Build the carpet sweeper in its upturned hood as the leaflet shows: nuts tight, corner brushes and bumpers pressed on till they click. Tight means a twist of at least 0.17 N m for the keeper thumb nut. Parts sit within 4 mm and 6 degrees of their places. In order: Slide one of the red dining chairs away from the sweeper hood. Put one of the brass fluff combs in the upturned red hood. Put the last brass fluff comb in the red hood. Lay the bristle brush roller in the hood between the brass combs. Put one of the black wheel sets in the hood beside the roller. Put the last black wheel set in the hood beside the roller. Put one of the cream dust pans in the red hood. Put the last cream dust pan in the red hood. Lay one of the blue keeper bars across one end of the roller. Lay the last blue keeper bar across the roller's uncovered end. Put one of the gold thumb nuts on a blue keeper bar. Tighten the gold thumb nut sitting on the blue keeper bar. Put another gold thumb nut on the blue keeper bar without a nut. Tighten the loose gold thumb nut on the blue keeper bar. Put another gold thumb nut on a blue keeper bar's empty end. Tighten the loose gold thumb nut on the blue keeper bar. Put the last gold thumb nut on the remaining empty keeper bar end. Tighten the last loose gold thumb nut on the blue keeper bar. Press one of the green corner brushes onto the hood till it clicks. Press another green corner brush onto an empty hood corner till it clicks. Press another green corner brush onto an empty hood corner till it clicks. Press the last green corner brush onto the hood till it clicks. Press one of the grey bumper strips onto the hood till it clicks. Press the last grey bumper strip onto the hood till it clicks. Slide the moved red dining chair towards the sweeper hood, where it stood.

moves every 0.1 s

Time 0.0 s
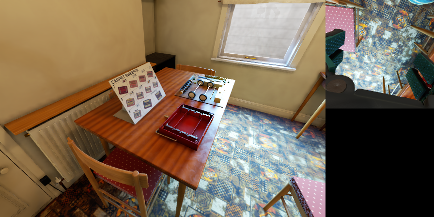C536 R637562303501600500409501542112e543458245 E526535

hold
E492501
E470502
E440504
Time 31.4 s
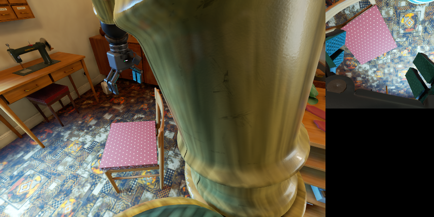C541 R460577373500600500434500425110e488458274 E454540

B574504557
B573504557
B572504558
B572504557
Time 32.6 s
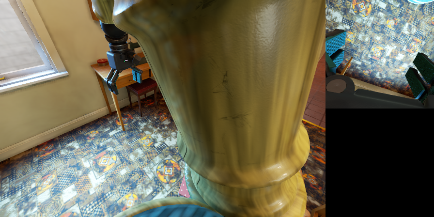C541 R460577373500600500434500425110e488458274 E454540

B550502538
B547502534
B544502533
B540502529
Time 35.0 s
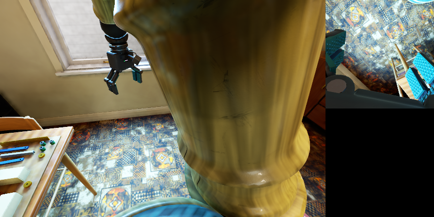C541 R459577373500600500434500425111e488458274 E454540

B499500574
B500500577
B500500580
R499500499 B500500581
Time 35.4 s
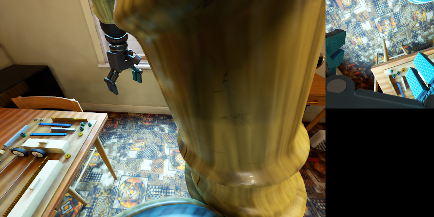C541 R459577373500600500434500425110e488458274 E454540

B500500581
B499500581
B499501581
B500501580
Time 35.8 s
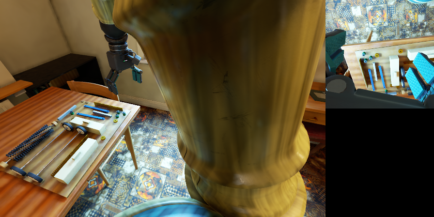C541 R459577373500600500434500425110e488458274 E454540

B500501576
B499501572
B499501569
B500501565
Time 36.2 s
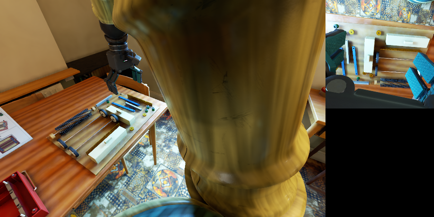C541 R459577373500600500434500425111e488458274 E454540

R500500500 B500501559
B499501552
R502499500 B499501546
B500501539
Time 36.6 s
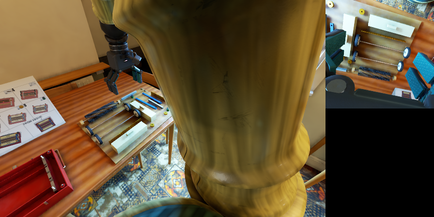C541 R460577373500600500434500425110e488458274 E454540

B500501532
B499501524
B499501516
R502499500 B500501509
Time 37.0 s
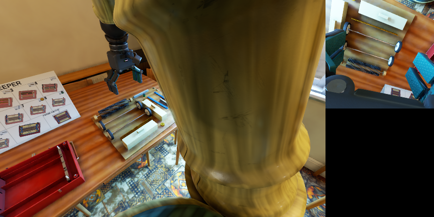C541 R460577373500600500434500425110e488458274 E454540

hold
hold
R501500499
hold
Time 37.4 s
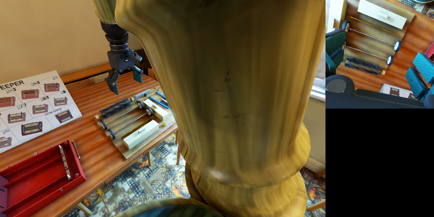C541 R460577373500600500434500425111e488458274 E454540

hold
B500500500
E510502
E535504
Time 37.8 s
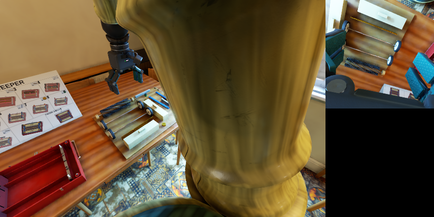C541 R461577373500600500433500426111e489458274 E455540

E567508
E596511
E610513
E606512
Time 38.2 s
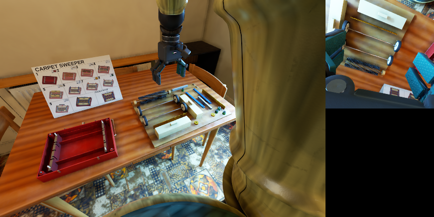C543 R515576378500600500412500453110e506457275 E475542

E583510
hold
hold
hold
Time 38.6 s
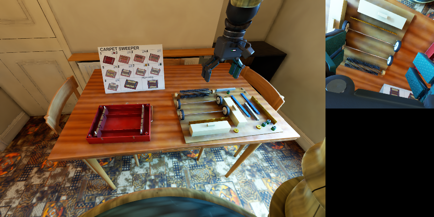C545 R556575368500600500402500480110e520456272 E491544

hold
hold
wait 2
R500503500500497500500
R500507500500494500492
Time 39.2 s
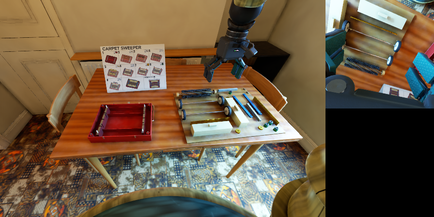C545 R557576368500600500402500479110e521456272 E492544

R501512500500489500500
R502516500500485500485
R502519500500483500500
R503520500500482500493
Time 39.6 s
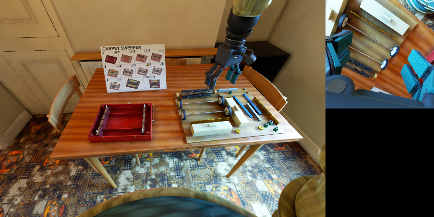C545 R558583368500600500409500459096e529455275 E492544

R502520500501482500500
R502520501501482500493
R502520500500482500500e520501512
R502520500500482500493e519502512
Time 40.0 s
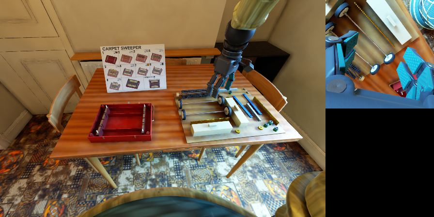C545 R559592368500600500424500435081e539455280 E492544

R501520500501482500500
R502519500501482500493
R502519500500482500500
R502520500500482500494
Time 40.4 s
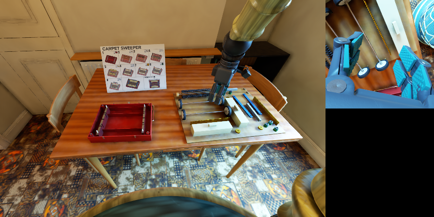C545 R560601368500600500445500416067e549457286 E492544

R502520500500482500500
R502520500500482500493
R502520500501482500500
R502520501501482500493
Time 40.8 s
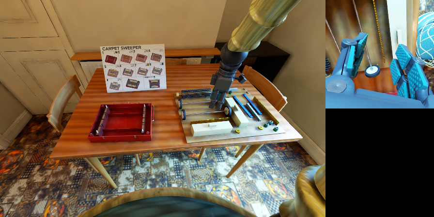C545 R561610368500600500471500404054e558459293 E492544

R502519500500482500500
R502520500500483500493e514508516
R502520501501483500500
R501519500500483500497
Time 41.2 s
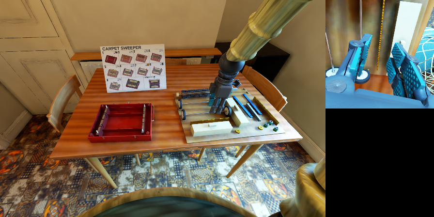C545 R562619369500600500498500400039e565463300 E492544

R501518500500486500500
R501517500500490500500
R500515500
R500511499
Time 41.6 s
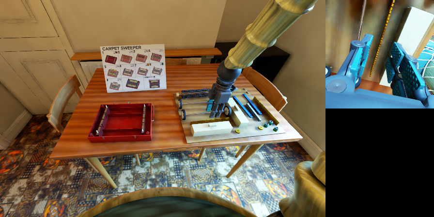C545 R563627369500600500513500401036e569467306 E492544

R500506499501500500500
hold
hold
hold
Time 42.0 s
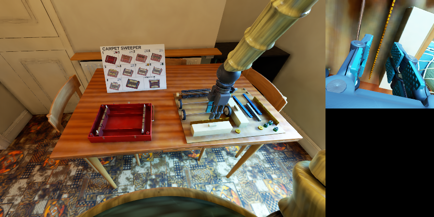C545 R563629369500600500513500401036e569468307 E492544

R500500500
hold
R500501500500500500487
R500506499
R500511499500500500483
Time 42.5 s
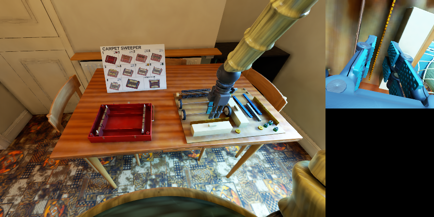C545 R563630368500600500513500401023e569468308 E492544

R500515499
R500517499499499500500
R500517500
R499516500
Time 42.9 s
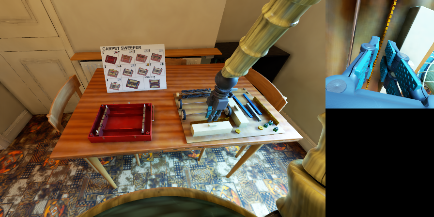C545 R563637368500600499514499401014e569473314 E492544

R499512500
R500509499
R500505499
hold
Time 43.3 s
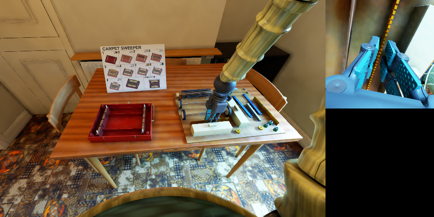C545 R563641368500600499514499401014e569475318 E492544

hold
R500499500501500500485
hold
hold
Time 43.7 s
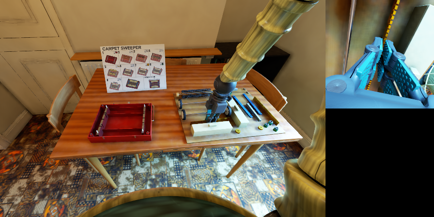C545 R563641368500600500514500401003e569475318 E492544

hold
hold
hold
R499492500
R499483500
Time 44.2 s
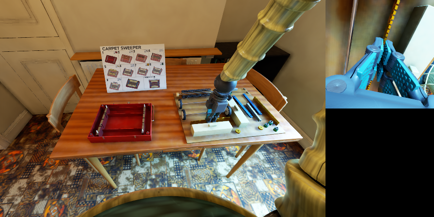C545 R563639368500600500514500401002e569474316 E492544

R500473500e498485479
R499467500e497483474
R492466500499501500500e495483473
R484468501e490485477
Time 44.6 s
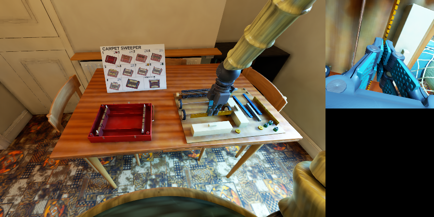C545 R561625368500600500513500401002e568467306 E492544

R469476503e480489485
R456484504500501500500e472494493
R450492504500502500500e468498499
R448496503
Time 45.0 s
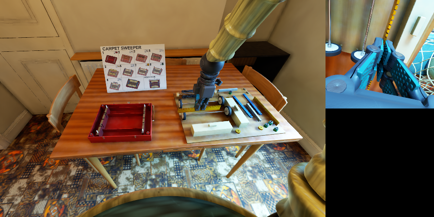C545 R542619370501600500512500401002e556463301 E492544

R448498504500501501500
R448498505500501501500
R447498504500501501500
R447498504500501501500
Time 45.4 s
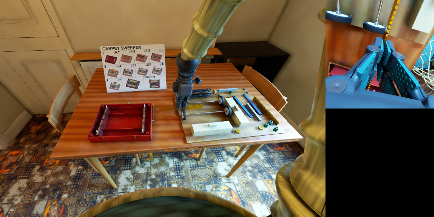C545 R519618371501600500510500401002e541464302 E492544

R448499504500501501500e466505501
R448499504500501501500
R448498504500501501500
R448498504500502501500
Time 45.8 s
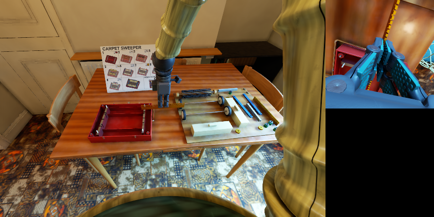C545 R496618373500600500508500400002e526467302 E492544

R448498504
R448499504500501500500
R448499505
R448498504500501501500e489510510
